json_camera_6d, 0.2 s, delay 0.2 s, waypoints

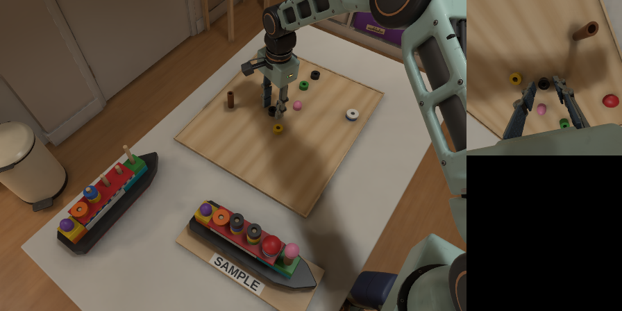R 114 -141 965, 3 55 83, -57 -67 47, 45. Base. Camera 767, -2 -55 -83
{"arm": {"position": [0.114, -0.141, 0.965], "rotation": [-0.818, 0.490, -0.301, -0.575, -0.672, 0.466], "gripper": 0.045}, "base": [0.000, 0.000, 0.000]}

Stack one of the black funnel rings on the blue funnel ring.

{"arm": {"position": [0.114, -0.137, 0.969], "rotation": [-0.818, 0.491, -0.301, -0.575, -0.673, 0.465], "gripper": 0.045}, "base": [0.000, 0.000, 0.000]}
